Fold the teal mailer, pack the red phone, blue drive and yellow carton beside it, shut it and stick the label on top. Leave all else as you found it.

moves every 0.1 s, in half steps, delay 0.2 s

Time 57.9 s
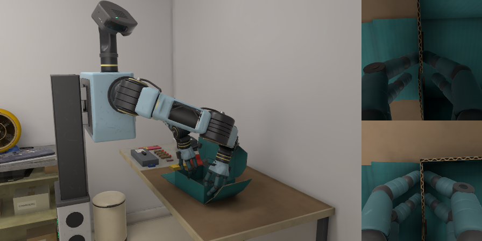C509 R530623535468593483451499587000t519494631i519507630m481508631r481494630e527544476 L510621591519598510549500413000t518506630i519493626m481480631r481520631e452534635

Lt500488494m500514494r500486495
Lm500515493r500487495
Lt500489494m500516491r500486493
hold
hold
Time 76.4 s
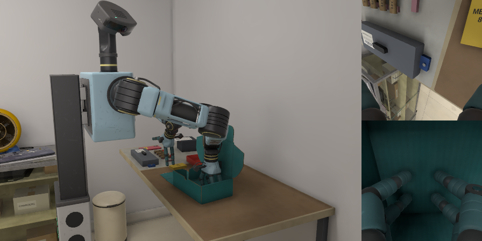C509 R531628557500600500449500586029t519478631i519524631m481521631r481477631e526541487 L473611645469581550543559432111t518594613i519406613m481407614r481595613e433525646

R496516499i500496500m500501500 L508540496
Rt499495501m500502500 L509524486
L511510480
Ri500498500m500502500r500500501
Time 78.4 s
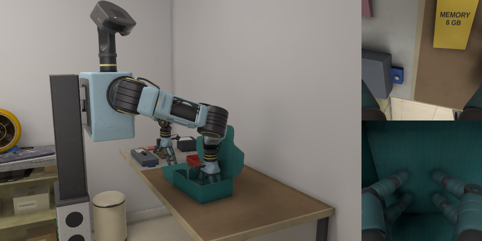C509 R530628558501600499449501586029t519475631i519521631m481523631r481479631e526541489 L476619643494599511551512415111t519593614i519406613m481407614r481592615e415525648

Rt500506499i500494499m500493499r500504499 L485546525521500513500t500502498
Rt500504500i500499500m500498500r500499500 L491540514520500511500t501498503r500503497e541510497
Rt500502501i500504501m500502501r500496502 L500526500514500507500t501497503r500499500e535506497
Rt500501501m500503501r500496501 L507512486r500498502
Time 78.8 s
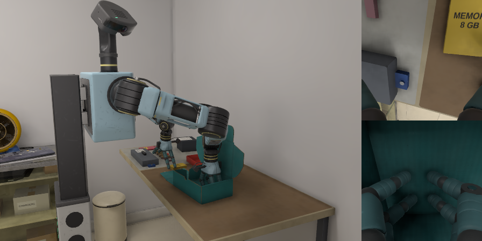C509 R531629557500600499449501586020t519478630i519515629m481517629r481485629e526541488 L474625646489597519550522416111t518598610i519406613m481407614r481597611e418527648

Ri500505501r500496501 L512504479502500501500
Rm500504501 L512500479496500499500
Rt500500501i500505501r500497501 L511494480491500495500
Rm500504501 L511488480487500494500r500505495
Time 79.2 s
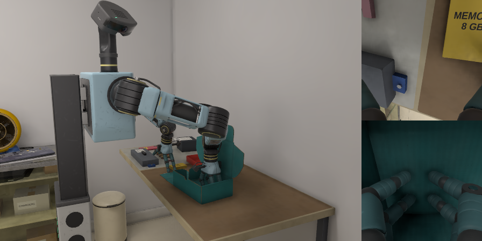C509 R531629557501600499449501586023t519478630i519517629m481517629r481482630e526541489 L474627645487596523549527417111t519594613i519406613m481407614r481591616e423528647

Rr500497500 L510476482486500491500r500507493
Rm500504501 L510462482486500491500r500503497
L509462486488500492500r500501499
Rr500498501 L506474489
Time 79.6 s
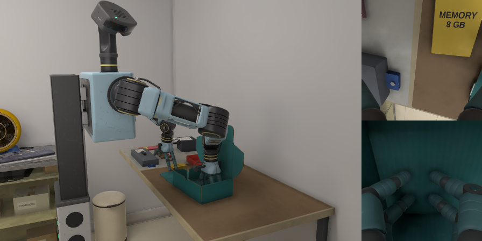C509 R531629557500600499449501586024t519478630i519518630m481518630r481481630e526541489 L476625642491598516550519416111t519595612i519406613m481407614r481593614e421527647

L504488495
Rm500503501r500500501
hold
Rt500501500i500502501
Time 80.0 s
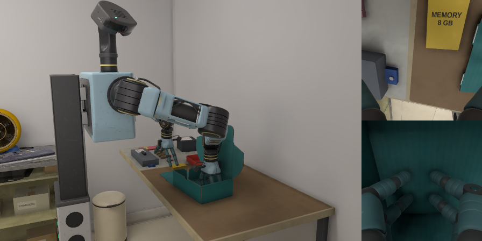C509 R531629557501600499449501586025t519478630i519518630m481518630r481479630e526541489 L477621640494599512550514415111t519595612i519406613m481407614r481594613e418526648

hold
Ri500503501
hold
L502502501
Ri500502501
Rm500502501
hold
Rr500501500
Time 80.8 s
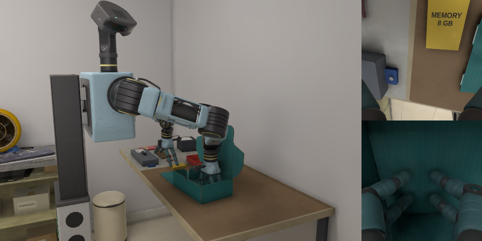C509 R531629557501600499449501586025t519478630i519519630m481519630r481479630e526541489 L477621641493599512550514415111t519595612i519406613m481407614r481594613e418526648

hold
L499500504502500501500
R499514497 L487504521509500505500
R500514494t500502500i500501500m500501500 L476510540517500512500
Rr500502500 L476524540525500515500
L483536526526500517500
Ri500500501 L496532505521500512500
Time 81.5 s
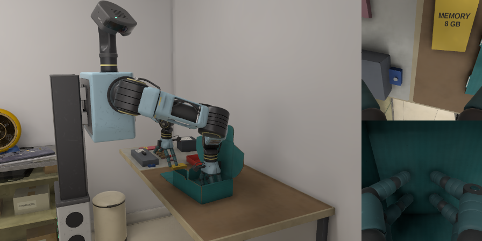C509 R531629557501600500449501586025t519478630i519519630m481519630r481479630e526541488 L476622643491598516550518415111t519595612i519406613m481407614r481594613e418526648

Rm500499500 L503518492
Rt500502500i500499500r500502500 L506506489
L505502491
Rt500501500r500501500 L504502493496500499500
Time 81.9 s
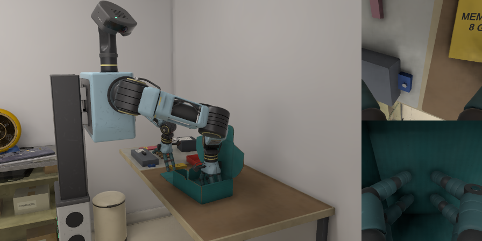C509 R531629557500600500449500586025t519479630i519520630m481520630r481480630e526541488 L474626647484595528548532419111t519595612i519406613m481407614r481594613e423528647

Ri500500501m500501501 L504500495492500497500
Rt500500501r500500501 L501500496491500495500
L501498496490500492500r500502498
L501498496486500491500
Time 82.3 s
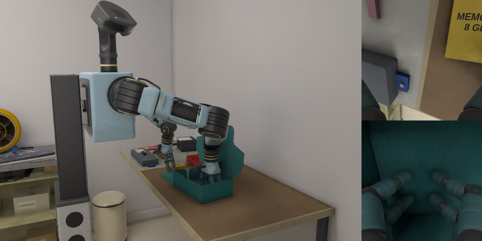C509 R531629557500600500449501586025t519479630i519520630m481519630r481480630e526541488 L474627646485595526549530418111t519593614i519406613m481407614r481593614e423529647

L504494495482502490500r500503498
Ri500501500m500502500r500499500 L506484489482500490500t500503497r500503497
Rm500502501 L510474484486500491500
Ri500502501m500503501 L514468477490500492500r500504496
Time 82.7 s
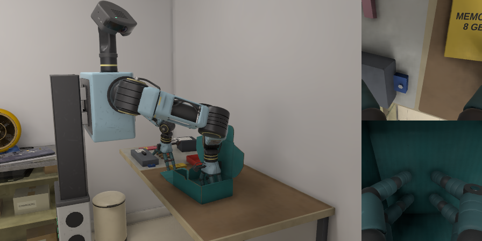C509 R531629557500600500449501586025t519479630i519519630m481519630r481480630e526541488 L474626646489597519550523416111t519593614i519406613m481407614r481593614e420528647

Rt500499501r500498501 L515466474491500495500t499504496r500505495
L518470472493502496500
L515474474494502498500t499503496r500502497
L514480477494500498500r500500499
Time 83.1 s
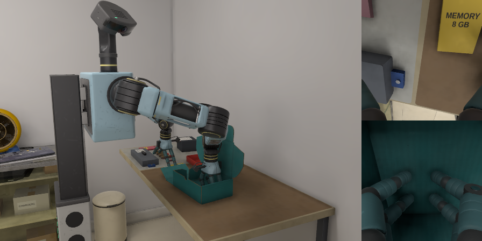C509 R531629557500600499449501586025t519479630i519520630m481519630r481480630e526541488 L475622643493599512551514415111t519594613i519406613m481407614r481594613e416526648

L511484480t500502498
L508488488t501503497
L503494497
L490502516504500501500t501502498r500504497
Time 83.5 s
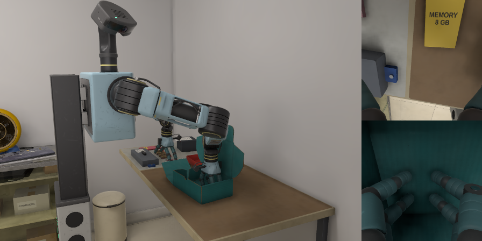C509 R531629557500600500449500586025t519479630i519520630m481519630r481480630e526541488 L478619640494599509550511414111t518591615i519406613m481407614r481591615e416526648

L478512535511500506500t500504497
L472526545516500510500t500504497e506500500
L473534542518500510500t500501499
L482526528514500509500
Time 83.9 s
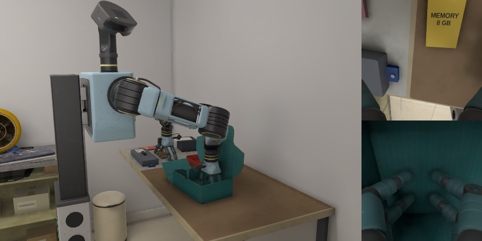C509 R531629557500600500449500586025t519479630i519520630m481519630r481480630e526541488 L477619641494599511551513415111t519593614i519406613m481407614r481594614e416526648

L491514514
hold
hold
L501500498r500499500
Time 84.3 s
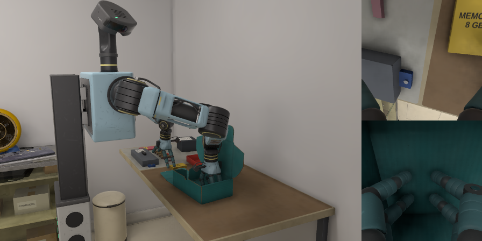C509 R531629557500600500449500586025t519479630i519520630m481519630r481480630e526541488 L473623647489598519550522416111t519594613i519406613m481407614r481595612e418526648

hold
hold
L500508500504500501500
L500516500508500503500
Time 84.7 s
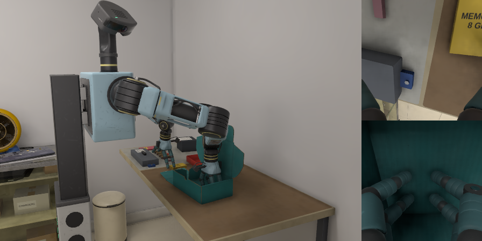C509 R531629557500600500449500586025t519479630i519520630m481519630r481480630e526541488 L473623648488597519550523416111t519594613i519406613m481407614r481594613e418526648

L499522497507500504500
L501522496507500504500
L503516492
L505510491
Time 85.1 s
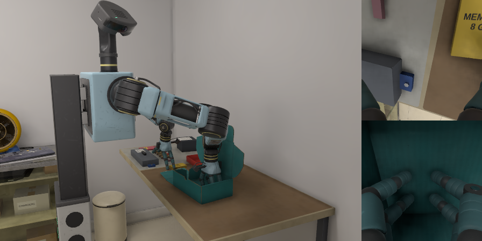C509 R531629557500600500449501586025t519479630i519520630m481519630r481480630e526541488 L473625648487597522549525417111t519594613i519406613m481407614r481591616e420527648

L506504489r500504497
L506502487r500505496
L506502489498500499500
L505498491495500496500r500502498
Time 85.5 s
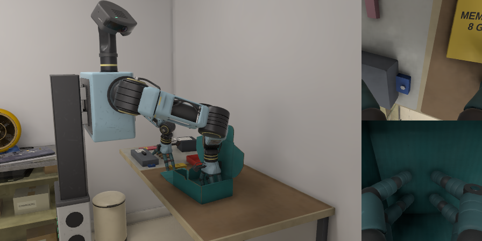C509 R531629557500600500449500586025t519479630i519520630m481519630r481480630e526541488 L473627647486596524549527417111t519594613i519406613m481407614r481591615e422528647

L504494493491500495500
L505490491490500492500r500502498
L508484488488500492500
L510480484488500492500
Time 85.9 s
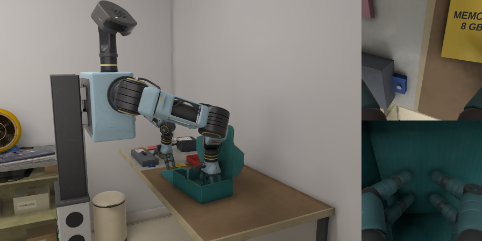C509 R531629557500600500449501586025t519479630i519520630m481519630r481480630e526541488 L474627646488597521550525417111t519594613i519406613m481407614r481594613e422528647

L511476480489500494500r500502498
L511476480491500495500
L510480482
L509484486
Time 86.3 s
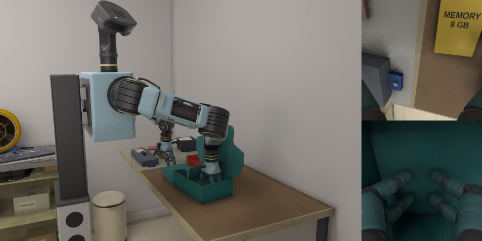C509 R531629557500600500449501586025t519479630i519520630m481519630r481480630e526541488 L475625643492599515550517415111t519594613i519406613m481407614r481595613e418527648

L506490489
Lr500501498
hold
Lt500501499
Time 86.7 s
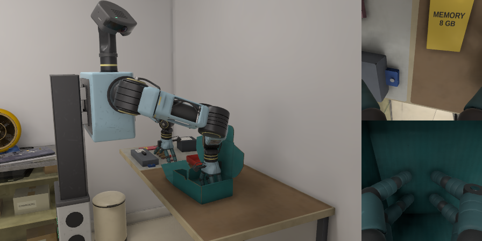C509 R531629557500600500449501586025t519479630i519520630m481519630r481480630e526541488 L477622641493599512550514415111t519594613i519406613m481407614r481595613e418526648

hold
Lr500503497
L507492492496500499500t500495504i500505504m500506504r500494504
L517478481491502495500t500494504
L524468472484502490500t500495504i500505503m500506504
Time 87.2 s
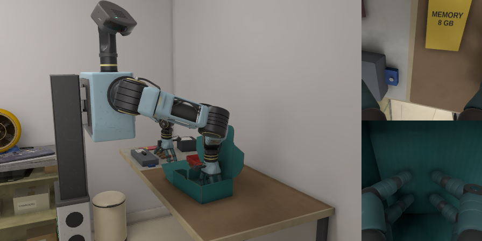C509 R531629557500600500449501586025t519479630i519520630m481519630r481480630e526541488 L477622641493599512551514415111t519593614i519406613m481407614r481591616e418526648

L525466470480502489500t500495502m500506503r500494503
L520468471480500489500t500495502i500503501m500506503r500495503
L520470471481500487500t500496502i500505503m500505503r500495503
L517472470479498487500t500494504i500506504m500506504r500495504
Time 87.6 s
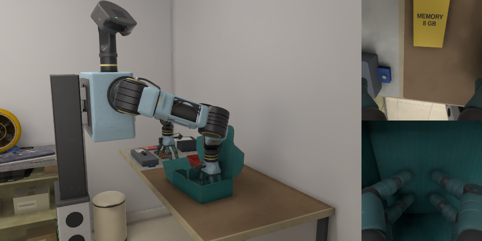C509 R531629557500600500449501586025t519479630i519520630m481519630r481480630e526541488 L480617637498600503550504414111t518584620i519411617m481416620r481584620e416525648

L518472466479500487500t500495504i500506503m500506504r500495503
L516474465479500488500t500495504i500505503r500494504
L515476461479500488500t500495503i500504502m500505503r500494504
L516476459479500488500t500494503i500505503m500504503r500495503
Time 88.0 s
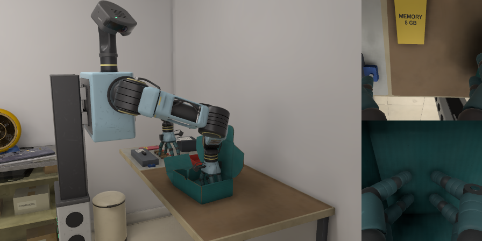C509 R531629557500600500449501586025t519479630i519520630m481519630r481480630e526541488 L483612632505600492550490414111t518577624i519418621m481422624r481577624e413524648

L514478458479500487500t500494503i500505504m500504503r500495503
L517480457479500487500m500504503r500495503
L517482455479500487500t500498502i500504503m500505503
L518484453479500488500t500498502i500506504m500505503r500497502
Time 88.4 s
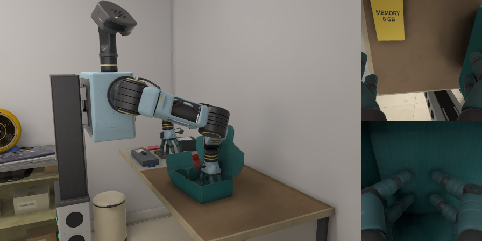C509 R531629557500600500449501586025t519479630i519520630m481519630r481480630e526541488 L486609625512597480549477416111t518570628i519423624m481426627r481570629e411524648

L519486451479500488500t500497502i500507504m500506503r500496501
L521490452479500487500t500495501i500506503m500505502r500495501
L521492450479500487500t500495500i500506503m500505501r500494500
L523494451481500487500t500496499i500506502r500495500
